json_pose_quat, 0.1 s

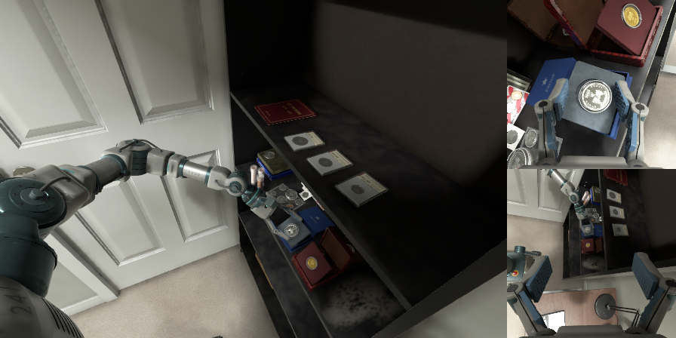R 349 -108 1383, 28 73 -63, 91 2 42, 96. L 572 240 814, 59 -61 -52, -81 -42 -41, 57. Base. Camera 312 -106 1437, 26 69 -67, 94 -35 0
{"right": {"position": [0.349, -0.108, 1.383], "rotation": [0.135, -0.566, -0.702, -0.410], "gripper": 0.096}, "left": {"position": [0.572, 0.240, 0.814], "rotation": [0.072, 0.692, -0.532, 0.482], "gripper": 0.057}, "base": [0.000, 0.000, 0.000]}

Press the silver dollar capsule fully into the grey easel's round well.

{"right": {"position": [0.349, -0.108, 1.384]}, "left": {"position": [0.574, 0.240, 0.813], "rotation": [0.072, 0.693, -0.531, 0.483]}}
